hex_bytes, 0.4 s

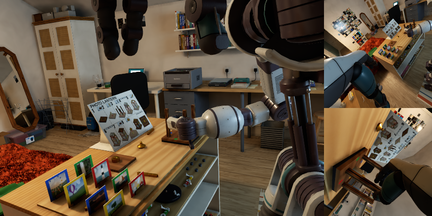R 82 409 1291, 47 1 88, -88 5 47, 28, tips 20 33 153, 33 81 154, 9 81 154. L -5 -4 255, 0 100 0, 59 0 -81, 119, tips 22 14 152, 30 -130 154, 6 -130 154. Base. Camera 568, -2 25 97, 100 8 0

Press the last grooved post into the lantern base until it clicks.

7317F467B800800800C35803820802800800800800800800800800800800800800000800800800800800800800800800800800800
